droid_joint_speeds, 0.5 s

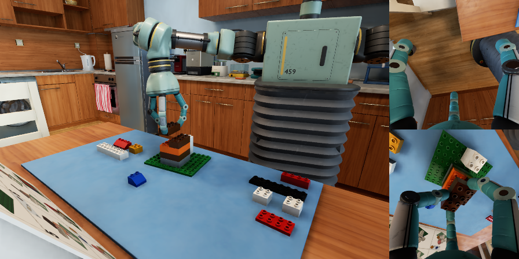R joints 109 71 -112 113 -109 93 111, 419 -364 872, 2 13 -99, 14 98 14, 47, tips 0 -18 141, 37 11 145, -36 11 146. L joints 112 50 -96 95 -118 124 -87, 496 300 1010, 0 0 -100, 0 -100 0, 142, tips 0 82 147, 71 -41 147, -71 -41 147. Torso joints 276. Base. Camera 945 -98 1050, -90 -32 -31, -34 94 0

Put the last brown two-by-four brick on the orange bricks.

[-0.11, -0.02, -0.01, 0.02, -0.06, -0.12, 0.10, 0.78, 0.000, 0.000, 0.000, 0.000, 0.000, 0.000, 0.000, 0.000, 0.000, 0.00, 0.00, 0.00, 0.00, 0.00, 0.00, 0.00, 0.00, 0.000, 0.000, 0.000, 0.000, 0.000, 0.000, 0.000, 0.000, 0.000, 0.000, 0.000, 0.000, 0.000]
